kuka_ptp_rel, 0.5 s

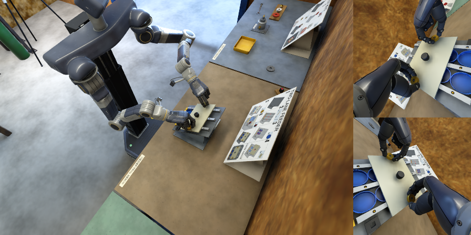R joints 10 15 -23 113 13 -64 -23, 537 -83 141, 49 0 -87, 72 56 40, 14, tips 7 33 123, 25 59 124, 7 65 125, -9 40 57, -21 41 52. L joints 51 61 -94 112 17 -49 32, 541 85 143, 50 0 -87, -70 59 -41, 15, tips 21 -31 124, 24 -63 125, 5 -59 124, -10 -40 57, -21 -40 52. Torso joints 619. Base. Camera 811 -484 1008, -35 41 -84, 84 53 -10

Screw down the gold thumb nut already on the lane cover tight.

R: PTP_REL {A1 -5.84, A2 -2.90, A3 0.13, A4 1.05, A5 -17.33, A6 2.93, A7 22.19}
R: GRIP(0.4)
R: SET_thumb({thumb_x 3.8, thumb_y 1.3, thumb_z -1.2})
R: SET_index({index_x -0.3, index_y -1.4, index_z -0.9})
R: SET_ring({ring_x -0.3, ring_y 1.8, ring_z -1.4})
L: PTP_REL {A1 -0.12, A2 13.77, A3 -4.71, A4 -3.20, A5 17.77, A6 12.13, A7 -13.54}
L: GRIP(0.0)
L: SET_thumb({thumb_x -2.5, thumb_y 0.4, thumb_z -1.0})
L: SET_ring({ring_x -0.1, ring_y -2.1, ring_z -1.5})
L: SET_little({little_x -0.4, little_y -1.0, little_z -1.1})
